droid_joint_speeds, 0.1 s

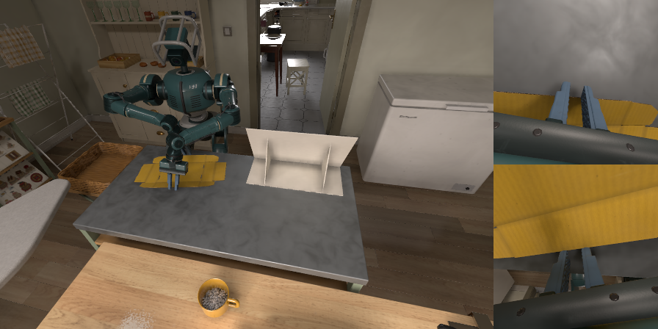R joints 102 10 -104 92 -65 71 -107, 386 54 861, -20 16 -97, 3 -99 -17, 19. L joints 90 17 -91 63 -97 69 -131, 643 64 866, 33 -16 -93, -1 -99 16, 18. Torso joints 290. Base. Camera 1360 479 1595, -77 -9 -63, -9 100 -4

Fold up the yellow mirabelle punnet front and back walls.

[-0.06, 0.35, 0.02, 0.33, -0.07, -0.48, -0.31, 0.83, -0.16, 0.21, 0.24, 0.03, 0.28, -0.20, -0.11, 0.84, 0.004, 0.000, 0.000, 0.00]
